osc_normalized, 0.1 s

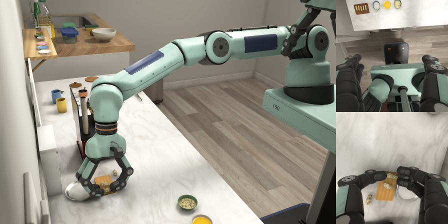R 838 -119 12, 12 22 -97, 98 12 15, 23, tips 0 -24 159, 15 20 160, -15 22 161. L 362 70 415, 0 0 -100, 0 -100 0, 152, tips 0 92 177, 15 -91 178, -15 -91 178. Camera 966 552 613, -38 -81 -45, -91 41 4

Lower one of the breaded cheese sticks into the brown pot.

[0.000, 0.000, 0.000, 0.000, 0.000, 0.000, 0.74, 0.000, 0.016, -0.004, 0.000, -0.010, -0.004, 0.000, -0.008, -0.003, 0.000, 0.000, 0.000, 0.000, 0.000, 0.000, -1.00, 0.000, 0.000, 0.000, 0.000, 0.000, 0.000, 0.000, 0.000, 0.000]
